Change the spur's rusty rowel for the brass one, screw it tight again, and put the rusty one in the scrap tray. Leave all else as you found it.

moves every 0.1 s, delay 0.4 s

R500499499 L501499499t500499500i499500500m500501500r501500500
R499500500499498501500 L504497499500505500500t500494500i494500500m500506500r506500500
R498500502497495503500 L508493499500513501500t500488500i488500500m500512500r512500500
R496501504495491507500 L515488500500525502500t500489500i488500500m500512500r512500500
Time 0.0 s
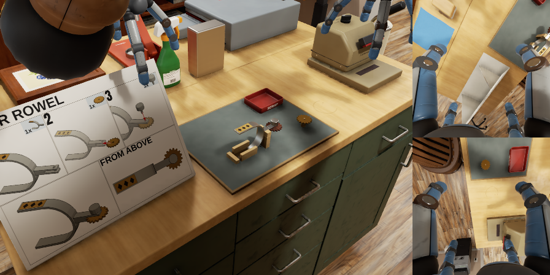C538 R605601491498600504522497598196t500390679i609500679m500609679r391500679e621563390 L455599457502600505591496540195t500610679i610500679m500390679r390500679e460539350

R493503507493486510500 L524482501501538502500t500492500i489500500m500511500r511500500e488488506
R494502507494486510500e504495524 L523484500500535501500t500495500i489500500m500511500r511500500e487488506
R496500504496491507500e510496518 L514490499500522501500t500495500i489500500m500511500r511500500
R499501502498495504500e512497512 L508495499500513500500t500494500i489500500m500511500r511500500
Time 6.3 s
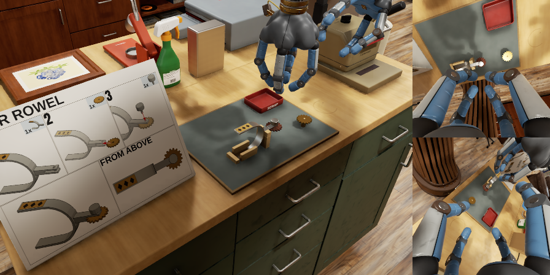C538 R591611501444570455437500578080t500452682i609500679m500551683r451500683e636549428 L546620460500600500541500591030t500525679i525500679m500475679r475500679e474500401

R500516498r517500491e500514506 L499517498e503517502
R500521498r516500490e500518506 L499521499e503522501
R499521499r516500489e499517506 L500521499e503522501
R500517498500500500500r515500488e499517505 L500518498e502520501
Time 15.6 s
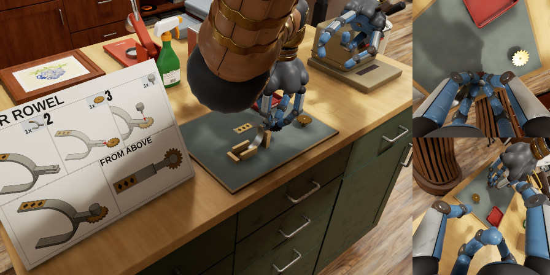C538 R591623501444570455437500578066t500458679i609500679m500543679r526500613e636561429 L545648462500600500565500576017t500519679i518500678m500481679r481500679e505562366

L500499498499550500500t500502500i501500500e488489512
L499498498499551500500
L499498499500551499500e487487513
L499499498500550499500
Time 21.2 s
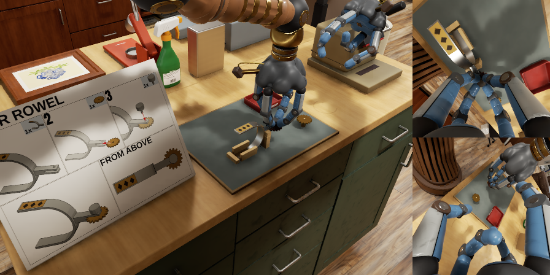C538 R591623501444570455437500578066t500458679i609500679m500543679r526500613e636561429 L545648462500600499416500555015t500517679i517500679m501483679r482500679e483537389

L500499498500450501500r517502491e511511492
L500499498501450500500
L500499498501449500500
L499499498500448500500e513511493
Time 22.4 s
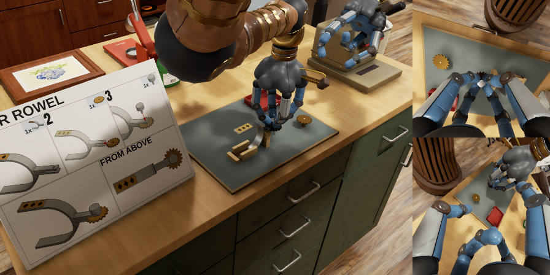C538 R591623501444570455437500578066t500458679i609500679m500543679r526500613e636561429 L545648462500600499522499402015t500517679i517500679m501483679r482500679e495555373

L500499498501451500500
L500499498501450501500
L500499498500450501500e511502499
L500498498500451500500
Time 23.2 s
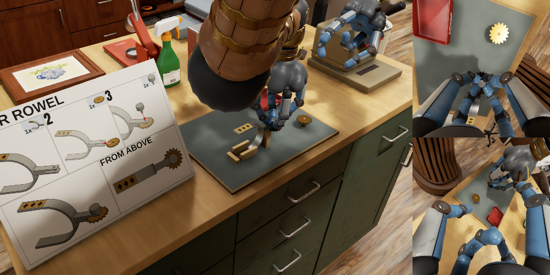C538 R591623501444570455437500578066t500458679i609500679m500543679r526500613e636561429 L545648462500600499598500522015t500517679i517500679m500483679r482500679e506561366

hold
Lt500491495i487498493m497513492r514502492
Lt500495497i493499496m498508496r508502496
Lt500499499i498500499m500502499r502500499
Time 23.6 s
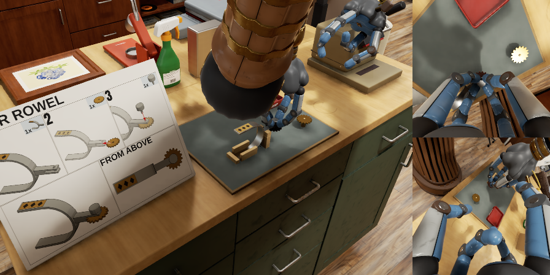C538 R591623501444570455437500578066t500458679i609500679m500543679r526500613e636561429 L545648462500600499569501573015t500517679i517500679m500483679r482500679e510563364

L500498499500503500500t500501500i501500500m500499500r499500500
L500498499500509500500t500501500m500499500r499500500
L500499498501518500500t500501500i501500500m500499500r498500500e493496506
L499499498501533500500t500502499i502500499m500498499r498500499
L499499498500545500500t500503499i504500499m500496499r497500499
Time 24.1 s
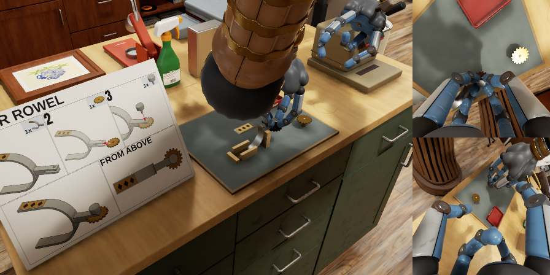C538 R591623501444570455437500578066t500458679i609500679m500543679r526500613e636561429 L545648462500600500568500573016t500518679i518500679m500482679r481500679e510563364

L500499499500549500500t500503500m500497500r497500500
L499499499500549500500e488492511
L499499498499550500500r499500500
L499499499499550500500
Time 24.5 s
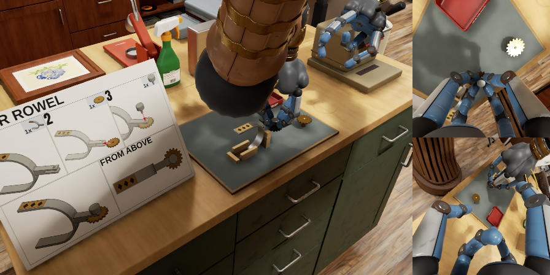C538 R591623501444570455437500578066t500458679i609500679m500543679r526500613e636561429 L545648462500600500587500549020t500520679i520500679m500480679r479500679e507562365

L500499498500549499500
L499499498500549499500e487490511
L499499498500551500500
L499499499499552500500r501500500
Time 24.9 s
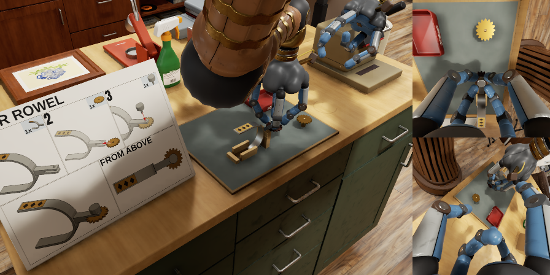C538 R591623501444570455437500578066t500458679i609500679m500543679r526500613e636561429 L545648462499600500597501475026t500523679i523500679m500477679r477500679e502560368

L500499499499551500500e488487515
L500498499500551499500
L500499498499552499500
L499499498499552500500e490485516
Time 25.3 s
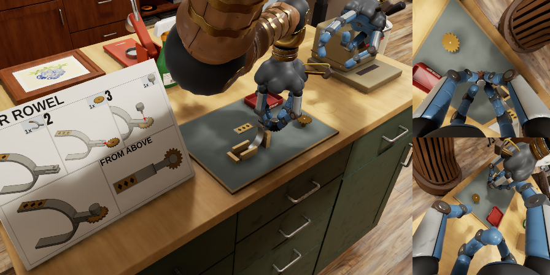C538 R591623501444570455437500578066t500458679i609500679m500543679r526500613e636561429 L545648462499600501551501414026t500523679i523500679m500477679r477500679e497557371

L499498499500552500500
L499498499500552499500
L500499498499551499500e492483516
L500499498499550500500
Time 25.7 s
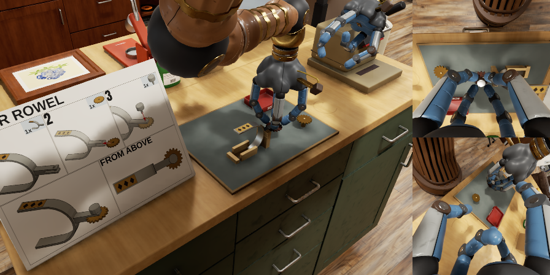C538 R591623501444570455437500578066t500458679i609500679m500543679r526500613e636561429 L545648462500600500473500404026t500523679i523500679m500477679r478500679e491552375

L499499499500550500500
L499499499500550500500e495484514
L499498498500549500500
L500498498500549499500
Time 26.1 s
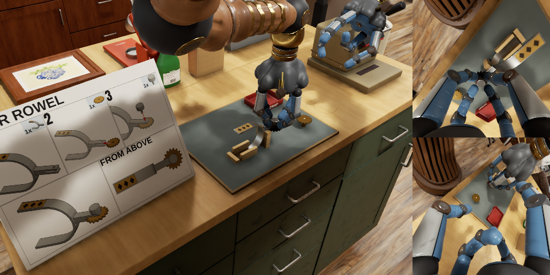C538 R591623501444570455437500578066t500458679i609500679m500543679r526500613e636561429 L545648462500600500412500452026t500523679i523500679m500477679r478500679e486546381

L500499498499550499500e498485514
L499499499500550500500
L500499499500549500500
L500499498499549500500e502485513
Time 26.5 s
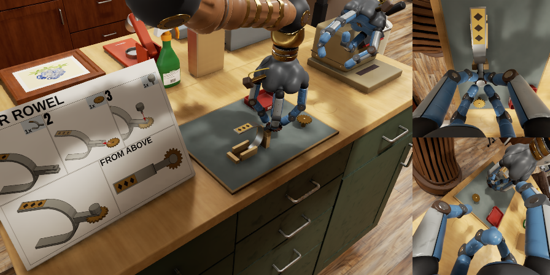C538 R591623501444570455437500578066t500458679i609500679m500543679r526500613e636561429 L545648462499600500404499527026t500523679i523500679m500477679r478500679e483539386

L500498499500550500500
L500498498500550500500
L500499498500549499500e503477518
L500499498500548499500e507462529
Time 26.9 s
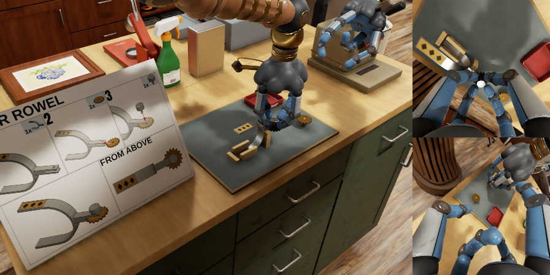C538 R591623501444570455437500578066t500458679i609500679m500543679r526500613e636561429 L545648462500600500450500587026t500523679i523500679m500477679r478500679e482533391

L498498500500544500500e509467525
L499498500500527500500
hold
hold
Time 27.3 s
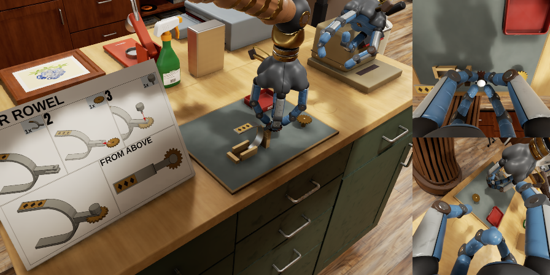C538 R591623501444570455437500578066t500458679i609500679m500543679r526500613e636561428 L545648462500600500525500597026t500523679i523500679m500477679r478500679e481525397

hold
hold
Lt500497500i498500500m500503500r503500500
Lt500495500i495500500m500506500r505500500
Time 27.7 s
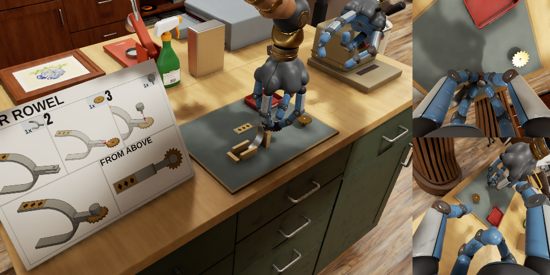C538 R591623501444569455437500578066t500458679i609500679m500543679r526500613e636561428 L545648462499600500563500578026t500523679i523500679m500477679r478500679e483516404

Lt500495500r505500500
L500499498500499500500t500495500i495500500m500506500r505500500
L499499498500498500500t500499500i495500500m499501499r500500499
L499499498500497500500t500497498i497500498m499505497r504500497
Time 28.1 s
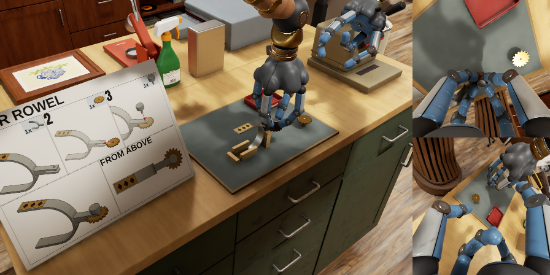C538 R591623501444570455437500578066t500458679i609500679m500543679r526500613e636561428 L545648462500600500562500578025t500522679i523500679m500477679r478500679e483516404

L499500498500492500500t500493496i491500495m499511494r511500495
L500500498500485500500t500491495i489500493m500514493r514500493
L500499498500471500500e499522486
L500499498500458500500t500491495i488499493m499514493r513500493e497532478
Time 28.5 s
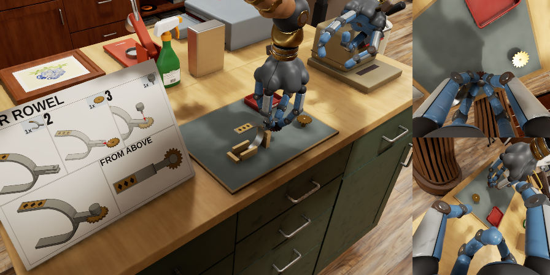C538 R591623501444570455437500578066t500458679i609500679m500543679r526500613e636561428 L545648462500600500561500579017t500518680i518500680m501481680r481500680e483516404

L499499498500453500500t500490494i486499492m499516491r515500492
L499499498501452500500t500489494i485499492m499517491r516500491
L499499498501452501500
L500499498500451501500
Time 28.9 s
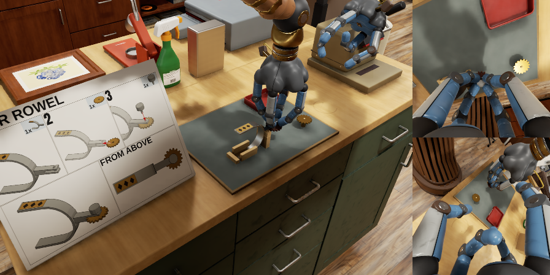C538 R591623501444569455437500578066t500458679i609500679m500543679r526500613e636561428 L545648462500600500538500592015t500517679i518501678m501482679r482500679e482521401

L500499499500450500500i485499491e505512492
L500499498501450500500
L500499498501451500500
L500499498500451500500e507512492
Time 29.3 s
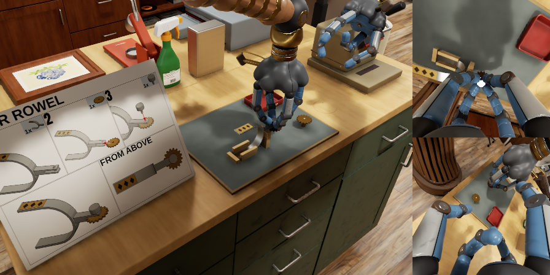C538 R591623501444570455437500578066t500458679i609500679m500543679r526500613e636561428 L545648462500600500467500594015t500517679i517501678m501483679r483500679e481530394

L499499498500450500500
L500499499500450501500
L500499499500450501500e509512492
L500498498500450500500
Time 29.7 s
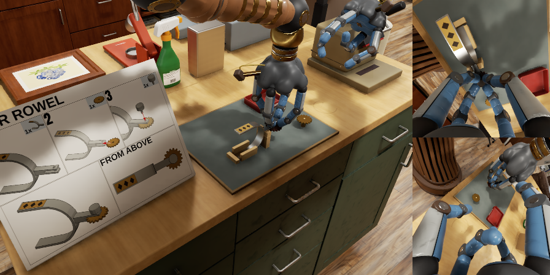C538 R591623501444570455437500578066t500458679i609500679m500543679r526500613e636561429 L545648462500600500410500544015t500517679i517501678m501483679r483500679e482536389

L500498498501451500500i485498492m498517491r516501491
L500499498501451501500e511512491
L500499498500450500500
L499499499500449500500
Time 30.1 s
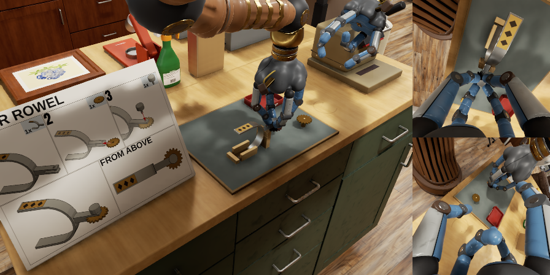C538 R591623501444570455437500578066t500458679i609500679m500543679r526500613e636561429 L545648462500600500405500469015t500517679i517501678m501483679r483500679e485542384

L499499498500448500500e513511493
L500499498500448501500
L500499498501448501500
L500499498501448500500e513509493
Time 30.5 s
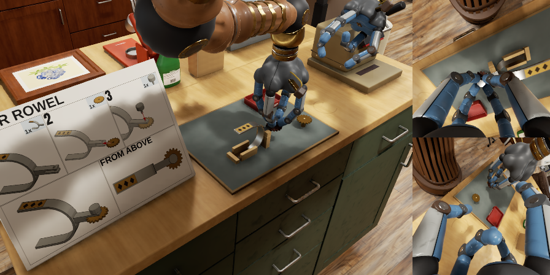C538 R591623501444570455437500578066t500458679i609500679m500543679r526500613e636561429 L545648462500600500454500411015t500517679i517500678m501483679r483500679e488549379

L500499498501448500500
L500499498500449500500
L500499498500450500500e512506496
L500499498501451501500
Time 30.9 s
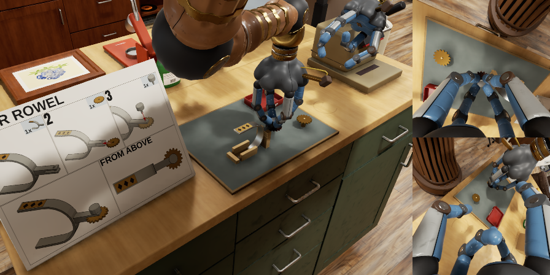C538 R591623501444570455437500578066t500458679i609500679m500543679r526500613e636561429 L545648462500600500532500405015t500517679i517500678m501483679r483500679e494554373

L500499499501451501500
L500499498500450500500
L500499498500450500500e510503498
L500499498501450501500
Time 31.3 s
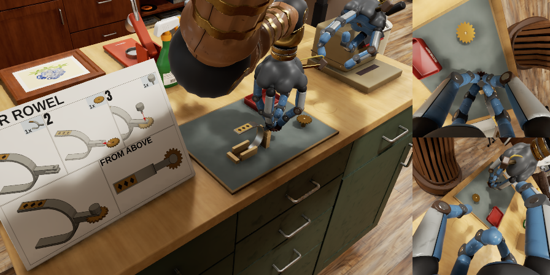C538 R591623501444570455437500578066t500458679i609500679m500543679r526500613e636561429 L545648462500600499590499457015t500517679i517500678m501483679r483501679e499558370

L500499499501451501500
L500499498500464500500
L500499498500484500500
hold
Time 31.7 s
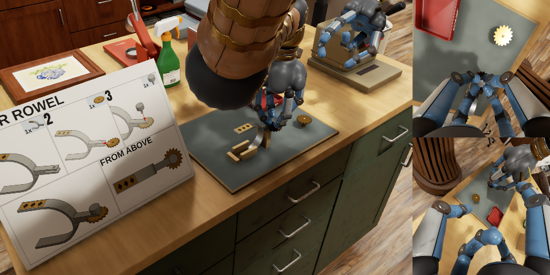C538 R591623501444570455437500578066t500458679i609500679m500543679r526500613e636561429 L545648462500600499595500532015t500517679i517500678m501483679r483501679e505561367

Lt500490495i488498493m498514492r513502493
Lt500492496i490498495m498511494r510502495
Lt500496498i495499497m499505497r505501497
L500499498501501500500t500500499i500501500m501500500r500499500
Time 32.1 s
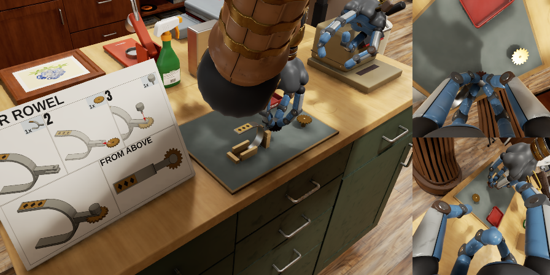C538 R591623501444570455437500578066t500458679i609500679m500543679r526500613e636561429 L545648462500600499566500575015t500517679i517500678m501483679r483501679e508563365

L500499498500506500500t500501500i501500500m500499500r499500500
L499499498500512500500t500501500i501500500m500499500r499500500e495495507
L499499499500524500500t500502500i502500500m500498500r498500500
L499499499500539500500t500503500i503500500m500497500r497500500
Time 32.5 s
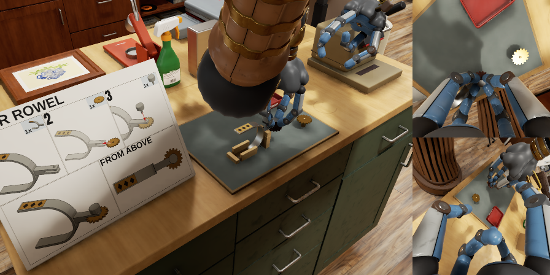C538 R591623501444570455437500578066t500458679i609500679m500543679r526500613e636561429 L545648462500600500566500575016t500517679i517500678m500482679r482501679e508563365

L500499499500548500500t500503499r497500499
L499499499500551500500t500502500m500497500e487493510
L499499498500551499500r499499500
L499498498500551499500
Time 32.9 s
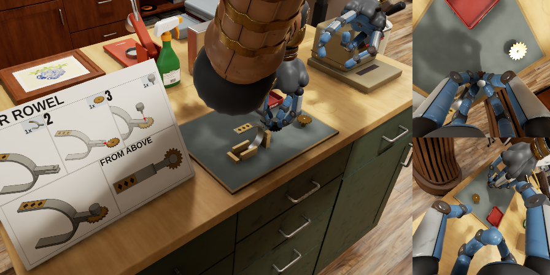C538 R591623501444570455437500578066t500458679i609500679m500543679r526500613e636561429 L545648462500600500580500559020t500520679i520500679m500480680r480501679e507562366

L500499498500551500500m500500499e487489512
L499499499500551500500
L498499499499551500500
L499499498499551500500e489487514
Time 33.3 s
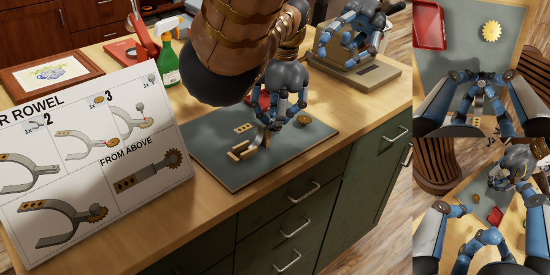C538 R591623501444570455437500578066t500458679i609500679m500543679r526500613e636561429 L545648462499600500599501487026t500523679i522500679m500477680r477501678e502560368

L500499499499551499500
L500499499499550499500
L499498498500550500500e488486514
L499498498500551500500
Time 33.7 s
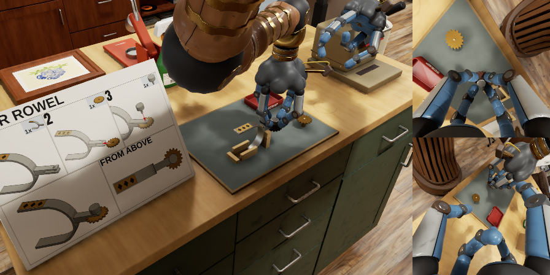C538 R591623501444570455437500578066t500458679i609500679m500543679r526500613e636561429 L545648462499600500560501420026t500523679i522500679m500477679r477500679e496556372

L499499499499551499500
L500499499499551499500e492485516
L500498499500551500500
L500498498500551500500
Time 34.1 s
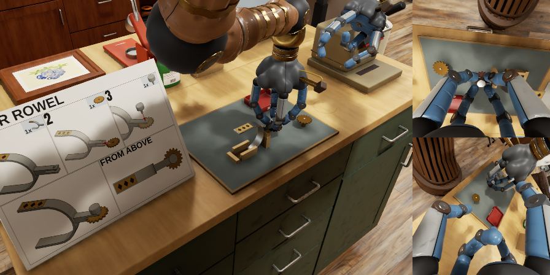C538 R591623501444570455437500578066t500458679i609500679m500543679r526500613e636561429 L545648462499600500486500401026t500523679i522500679m500477679r477500679e490551376

L499499498499551500500e495483515
L499499499499550499500
L499499499500550499500
L500499498500549500500e497484514
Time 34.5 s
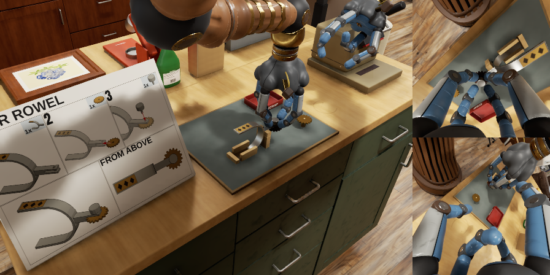C538 R591623501444570455437500578066t500458679i609500679m500543679r526500613e636561429 L545648462499600500419500441026t500523679i522500679m500477679r477500679e486545382

L500499498500548500500
L499498499500548500500
L500498498500549500500
L500498498499549500500e502484513
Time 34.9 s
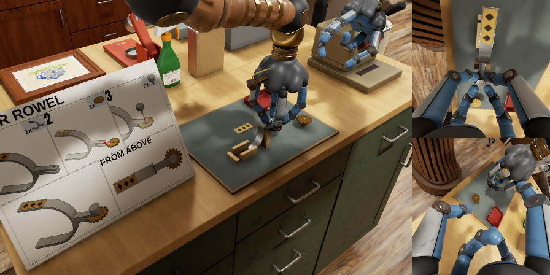C538 R591623501444570455437500578066t500458679i609500679m500543679r526500613e636561429 L545648462500600500401500516026t500523679i522500679m500477679r477500679e483539387

L500499498499541500500
L499499499500521499500
hold
L499499498500500500500
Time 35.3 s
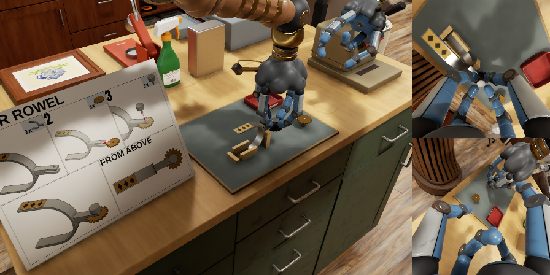C538 R591623501444570455437500578066t500458679i609500679m500543679r526500613e636561429 L545648462499600500439499579026t500523679i522500679m500477679r477500679e481533392

hold
Lt500495500i495500500m500504500r504500500
L500499499r505500500
L500499499500499500500t500495500i494500500m500505500r505500500
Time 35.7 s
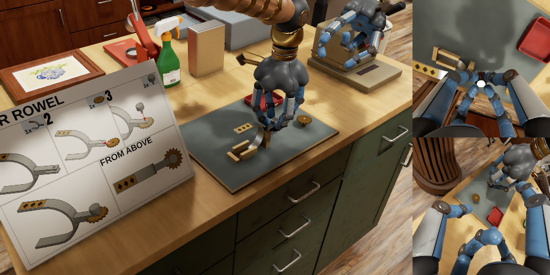C538 R591623501444570455437500578066t500458679i609500679m500543679r526500613e636561429 L545648462500600500473500596026t500523679i522500679m500477679r477500679e481529394

Lt500495500i494500500m500505500r505500500
L500499498500499500500t500498499i497500498m500502499r503500498
L500499498500498500500t500494496i491500494m500508495r509500494
L500500498501495500500t500490493i485500490m500514491r515500491
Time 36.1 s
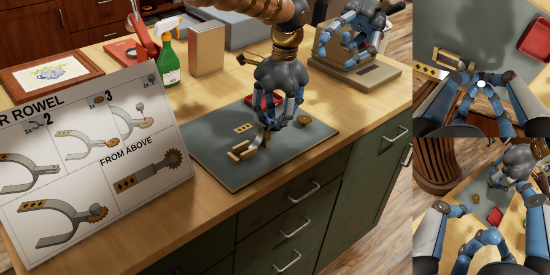C538 R591623501444570455437500578066t500458679i609500679m500543679r526500613e636561429 L545648462500600500473500596020t500519679i519500679m500480679r480500679e481529394

L500499498501490500500t500489494i483500490m499516491r517500491
L500498498500481500500r516500491
L500498498500466500500m499515492e504507496
L500498498500455500500t500490494
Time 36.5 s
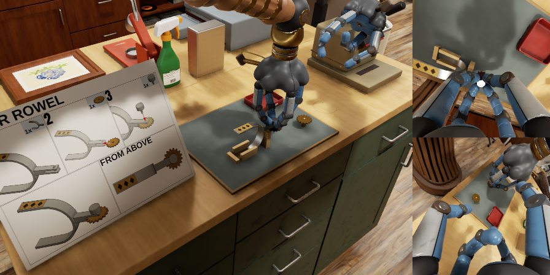C538 R591623501444570455437500578066t500458679i609500679m500543679r526500613e636561429 L545648462500600499470500596017t500517679i518500679m500481679r482500679e481529394

L500499498500451500500i484499491
L500499498501450500500e505513491
L500499498501450500500
L500499499500451500500
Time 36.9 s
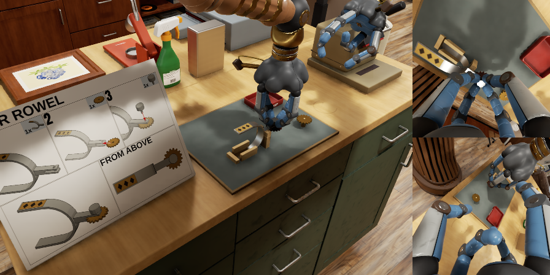C538 R591623501444570455437500578066t500458679i609500679m500543679r526500613e636561428 L545648462500600500442500581015t500517679i517500679m501482678r482500678e481532392

L499499498500451500500
L499499498500451501500e508512492
L499499498500450501500
L500499499501449500500
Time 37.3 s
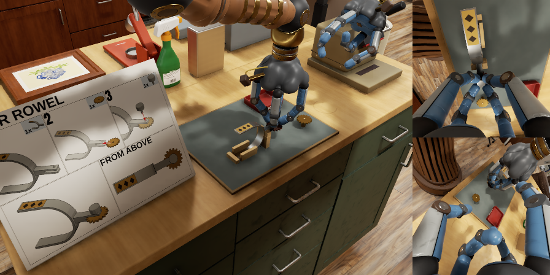C538 R591623501444570455437500578066t500458679i609500679m500543679r526500613e636561428 L545648462500600500402500518015t500517678i517500679m500482678r482500678e482538387

L500499498501448500500e511512491
L499499498500448500500
L499499499500448500500
L500499498500448501500e513511493
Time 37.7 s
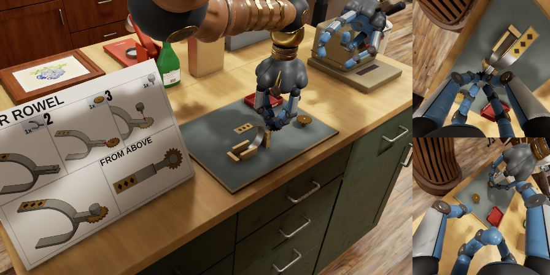C538 R591623501444570455437500578066t500458679i609500679m500543679r526500613e636561428 L545648462500600499417499445015t500517678i517500679m500482678r482500678e486545382

L500499498501448501500
L500499499501448501500
L500498499500448500500e514507494
L500498498501449500500
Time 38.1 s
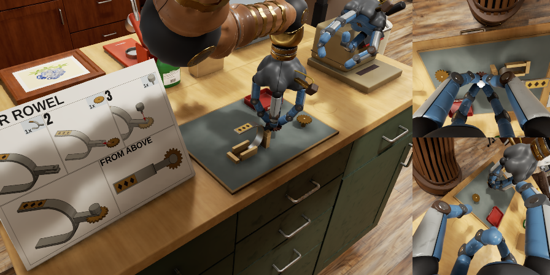C538 R591623501444570455437500578066t500458679i609500679m500543679r526500613e636561429 L545648462501600499483499402015t500517678i517500679m500482678r482500678e490551376

L499499498501449501500
L499499498500448501500e513505497
L500499498500449500500
L500499498501450500500r515501492
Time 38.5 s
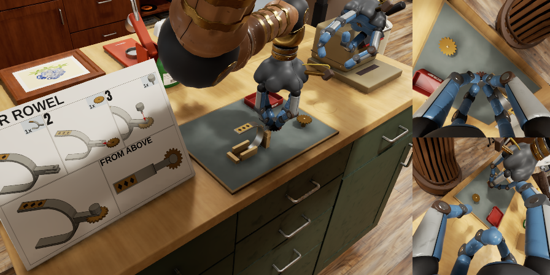C538 R591623501444570455437500578066t500458679i609500679m500543679r526500613e636561429 L545648462500600499559499419015t500517678i517500679m500482678r482500678e496556372

L500499498501451501500e511504498
L500499498500451501500
L500498499500451500500
L500499498501451500500
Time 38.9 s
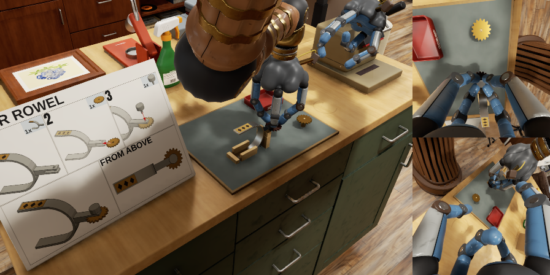C538 R591623501444570455437500578066t500458679i609500679m500543679r526500613e636561429 L545648462500600499599500486015t500517678i517500679m500482678r482500678e502560368

L500499498501464501500
L500499498500484501500
hold
hold
